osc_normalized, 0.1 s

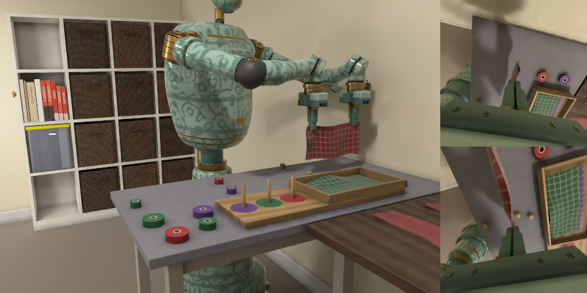R 440 23 964, 1 0 -100, 87 -49 1, 2. L 533 195 964, 0 -1 -100, 88 -48 0, 2. Base. Camera 942 -1207 1155, -58 79 -20, 81 59 -2

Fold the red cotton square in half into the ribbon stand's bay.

[0.000, 0.000, 0.000, 0.000, 0.000, 0.000, 1.00, 0.000, 0.000, 0.000, 0.000, 0.000, 0.000, 1.00, 0.004, 0.000, -0.015]
